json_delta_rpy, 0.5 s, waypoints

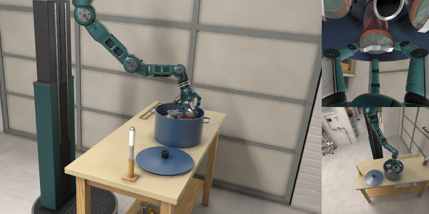R 649 230 171, 33 40 -86, -38 89 26, 60, tips 0 -48 152, 45 26 152, -14 8 145. Base. Camera 957 -1524 793, -26 91 -33, 95 30 7

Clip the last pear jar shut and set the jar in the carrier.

{"arm": {"position": {"x": -1.4, "y": -1.5, "z": -19.5}, "rotation": {"roll": -0.1, "pitch": 0.0, "yaw": 0.0}, "grip": 0.33, "thumb": {"thumb_x": 0.0, "thumb_y": 19.2, "thumb_z": -3.9}, "index": {"index_x": -27.0, "index_y": -14.0, "index_z": -6.0}, "middle": {"middle_x": -4.5, "middle_y": 2.5, "middle_z": 2.5}}}
